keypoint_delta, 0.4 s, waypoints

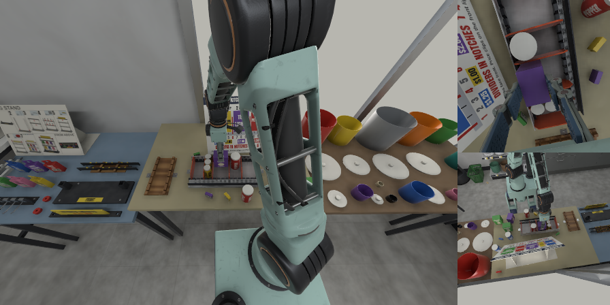R -36 556 440, 1 100 0, 2 0 -100, 45. Base. Camera 1477, 0 78 62, 100 0 0

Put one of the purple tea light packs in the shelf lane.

R500525499499500495499501506 B500500500
